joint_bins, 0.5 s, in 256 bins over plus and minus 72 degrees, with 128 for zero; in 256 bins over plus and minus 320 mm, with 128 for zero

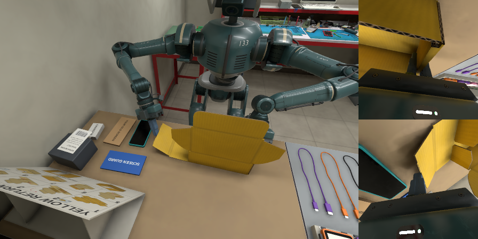R joints 75 72 -84 117 -99 52 -126, 470 -244 49, 40 37 -84, 6 90 43, 0. L joints 96 42 -107 116 -123 70 -97, 497 150 43, 50 1 -87, -1 100 1, 9. Torso joints 302. Base. Camera 901 -9 606, -68 -20 -71, -26 97 -2

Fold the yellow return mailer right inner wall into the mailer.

127 112 139 95 190 153 83 0 128 128 128 128 128 128 128 16 128 128 128 128
